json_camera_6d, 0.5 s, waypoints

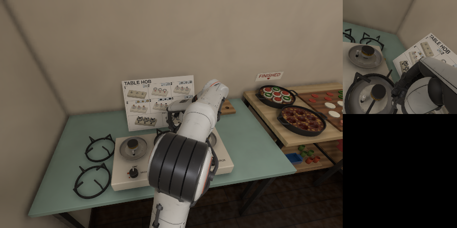R 19 72 841, -10 78 62, -82 -42 39, 0, tips 22 55 176, 34 75 178, 10 75 177, -14 61 79, -31 59 72. Base. Camera 762, 0 -74 -67
{"arm": {"position": [0.019, 0.072, 0.841], "rotation": [-0.559, 0.471, -0.682, -0.823, -0.415, 0.388], "gripper": 0.000, "thumb": [0.022, 0.055, 0.176], "index": [0.034, 0.075, 0.178], "middle": [0.010, 0.075, 0.177], "ring": [-0.014, 0.061, 0.079], "little": [-0.031, 0.059, 0.072]}, "base": [0.000, 0.000, 0.000]}

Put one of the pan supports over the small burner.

{"arm": {"position": [0.019, 0.080, 0.847], "rotation": [-0.559, 0.469, -0.684, -0.823, -0.416, 0.387], "gripper": 0.000, "thumb": [0.027, 0.091, 0.160], "index": [0.029, 0.057, 0.170], "middle": [0.008, 0.060, 0.170], "ring": [-0.014, 0.062, 0.079], "little": [-0.031, 0.059, 0.072]}, "base": [0.000, 0.000, 0.000]}
